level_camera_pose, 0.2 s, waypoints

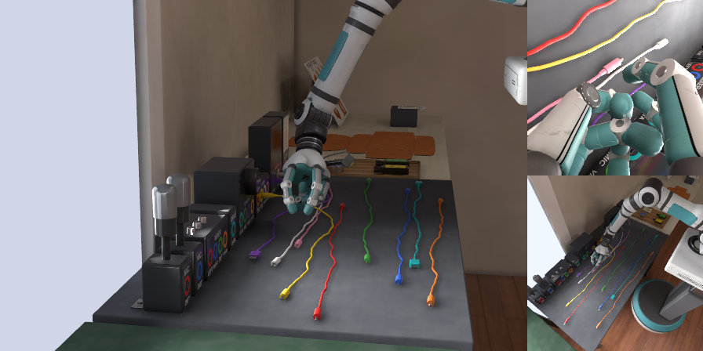R 81 457 1715, -13 72 -68, -98 -22 -4, 20, tips 0 10 129, 25 -8 147, 16 21 147, 13 -10 111, 21 8 86. Base. Camera 519, 0 21 98, 100 0 0
R520614679487572432402478496020t500500500i500500500m500500500r500500500l500500500 B500500500

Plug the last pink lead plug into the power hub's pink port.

R520614679487572432402479496035t500517472m499500500r499493485l499499508
